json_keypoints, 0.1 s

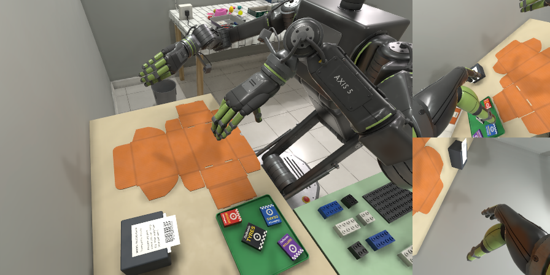R 647 -101 1046, 89 -24 -38, 31 94 14, 96, tips 15 -12 123, 21 106 124, 4 106 125, -13 107 122, -28 104 102. L 480 213 1054, 0 0 -100, -100 0 0, 96, tips 15 12 123, 21 -106 124, 4 -106 125, -13 -107 122, -28 -104 102. Base. Camera 683 554 1415, -23 -65 -73, -94 33 1
{"right": {"points": [540.3, -72.1, 1092.3, 629.5, -155.1, 1038.3, 665.4, -46.0, 1054.5], "thumb": [15.0, -12.1, 123.1], "index": [21.1, 105.7, 124.2], "middle": [4.0, 106.4, 125.3], "ring": [-12.5, 106.7, 121.6], "little": [-28.1, 104.4, 102.2]}, "left": {"points": [480.4, 213.4, 1173.7, 422.2, 213.3, 1053.8, 538.2, 213.3, 1053.6], "thumb": [15.1, 12.0, 123.1], "index": [21.1, -105.7, 124.2], "middle": [4.0, -106.2, 125.3], "ring": [-12.5, -106.9, 121.5], "little": [-28.1, -104.4, 102.2]}, "base": [0.0, 0.0, 0.000]}

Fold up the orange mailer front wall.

{"right": {"points": [533.9, -74.9, 1082.9, 589.5, -147.9, 986.2, 641.7, -47.0, 1009.7], "thumb": [14.9, -12.0, 123.1], "index": [21.1, 105.6, 124.3], "middle": [3.9, 106.3, 125.3], "ring": [-12.6, 106.7, 121.6], "little": [-28.2, 104.3, 102.2]}, "left": {"points": [480.1, 213.5, 1173.8, 421.9, 213.5, 1053.9, 537.9, 213.5, 1053.7]}, "base": [-0.1, -0.2, 0.000]}
